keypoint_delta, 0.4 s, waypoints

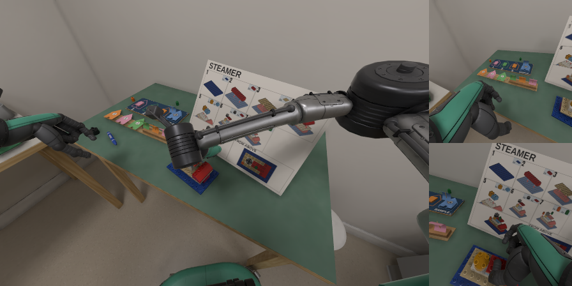R -47 359 294, -28 94 21, 63 1 78, 23, tips 19 21 105, 16 74 107, 6 43 74, -10 40 66, -22 39 60. L -321 283 252, 43 89 14, 31 0 -95, 29, tips 15 -16 125, 15 -78 125, 6 -43 74, -10 -41 66, -21 -39 59. Base. Head -8 34. Camera 431, 2 73 69, 100 -3 0

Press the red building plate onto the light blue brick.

R487484490500502497506501504t497498502i500500500m500500500r500500500l501500499 L500501502499500500499500500t500500500i500500500m500500499r500500499l500500500 B500500500
